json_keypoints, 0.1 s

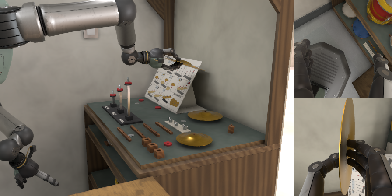R 798 -371 1109, 82 -57 -10, -9 4 -100, 0, tips 0 -1 140, 23 15 146, 0 14 146, -23 14 146. L 208 -81 650, 53 15 -83, 37 -93 6, 126, tips 0 76 145, 23 -74 147, 0 -74 147, -23 -74 147. Base. Camera -354 -1064 1254, 77 59 -24, 60 -80 -1
{"right": {"points": [699.5, -302.8, 1120.3, 798.8, -371.0, 1118.8, 797.0, -370.3, 1098.9], "thumb": [0.0, -1.4, 140.4], "index": [23.0, 15.0, 145.9], "middle": [0.0, 14.0, 145.8], "ring": [-23.0, 14.3, 145.7]}, "left": {"points": [143.5, -99.2, 749.6, 234.4, -148.6, 654.6, 180.9, -13.0, 645.2], "thumb": [0.0, 75.7, 144.9], "index": [23.0, -74.0, 146.6], "middle": [0.0, -74.0, 146.6], "ring": [-23.0, -74.0, 146.6]}, "base": [0.0, 0.0, 0.000]}

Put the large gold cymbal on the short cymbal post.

{"right": {"points": [693.3, -257.8, 1125.1, 797.1, -318.9, 1124.5, 795.3, -318.4, 1104.4], "thumb": [0.0, 11.3, 133.0], "index": [23.0, 4.4, 142.6], "middle": [0.0, 3.9, 142.2], "ring": [-23.0, 3.3, 141.4]}, "left": {"points": [143.5, -99.4, 749.7, 234.3, -148.8, 654.7, 180.9, -13.1, 645.3]}}
